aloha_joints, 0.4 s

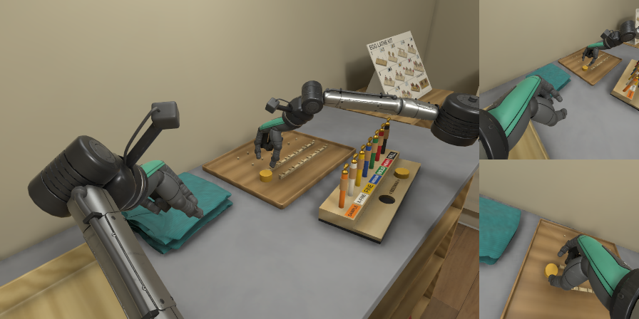R joints 126 11 -92 52 78 -65 59, 780 -10 73, 4 26 -97, 98 -17 -1, 29, tips 15 16 124, 15 77 125, 7 43 74, -10 40 66, -21 39 60. L joints 132 64 -82 66 126 -85 2, 610 336 194, -19 -54 -82, -94 35 -1, 8, tips 15 -31 124, 16 -63 125, 6 -44 74, -10 -40 66, -22 -39 60. Torso joints 72. Base. Camera 255 538 489, 66 -57 -48, -68 -73 -7
[2.310, 1.120, -1.424, 1.160, 2.200, -1.484, 0.033, 0.08, 0.015, -0.031, 0.124, 0.016, -0.063, 0.125, 0.006, -0.044, 0.074, -0.010, -0.040, 0.066, -0.022, -0.039, 0.060, 2.195, 0.192, -1.603, 0.901, 1.364, -1.141, 1.037, 0.30, 0.015, 0.016, 0.124, 0.015, 0.077, 0.125, 0.007, 0.043, 0.074, -0.010, 0.040, 0.066, -0.021, 0.039, 0.060, 0.072, 0.000, 0.000, 0.000]

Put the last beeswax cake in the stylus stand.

[2.310, 1.120, -1.424, 1.160, 2.201, -1.484, 0.033, 0.08, 0.015, -0.031, 0.124, 0.015, -0.063, 0.125, 0.006, -0.043, 0.074, -0.010, -0.040, 0.066, -0.021, -0.039, 0.059, 2.181, 0.199, -1.607, 0.919, 1.350, -1.130, 1.053, 0.31, 0.015, 0.016, 0.124, 0.015, 0.077, 0.125, 0.007, 0.043, 0.075, -0.010, 0.040, 0.066, -0.021, 0.039, 0.059, 0.072, 0.000, 0.000, 0.000]
